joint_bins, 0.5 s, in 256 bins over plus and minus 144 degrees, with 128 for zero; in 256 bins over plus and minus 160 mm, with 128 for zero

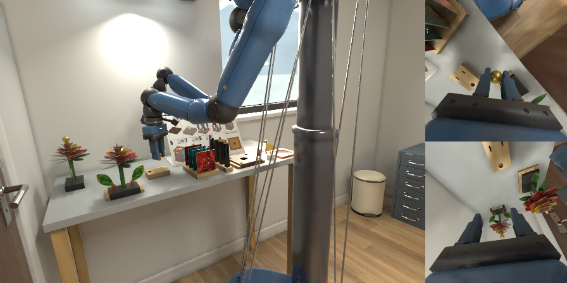R joints 15 7 121 14 -101 -23, 528 -278 253, 49 12 -86, -24 97 0, 62. L joints -41 25 78 0 -103 11, 460 -114 134, -1 0 -100, 49 87 0, 26. Torso joints 832. Base. Camera 317 809 393, -8 -97 -23, -99 10 -6

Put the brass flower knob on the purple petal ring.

128 128 128 128 128 128 169 134 139 124 128 121 134 0 128 128 128 128
